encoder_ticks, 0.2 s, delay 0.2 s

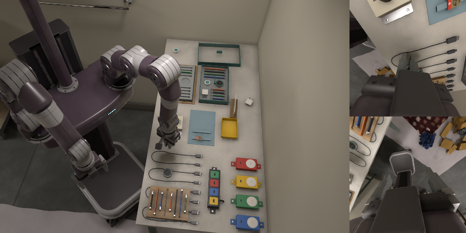R joints -10 -4 39 116 0 29 10, 320 -136 1053, 0 0 -100, 0 -100 0, 94. L joints 5 54 0 131 7 -5 90, 340 219 889, 0 0 -100, 98 20 0, 10. Torso joints 803. Base. Camera 853 -194 2146, -41 36 -84, 66 75 0
1933,2008,2487,3373,2052,2375,2159,94,2102,2662,2050,3543,2122,1988,3076,10,803,0,0,2048

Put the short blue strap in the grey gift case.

1934,2008,2487,3373,2054,2375,2157,94,1941,2729,1982,3364,2048,2166,3475,10,803,0,0,2048
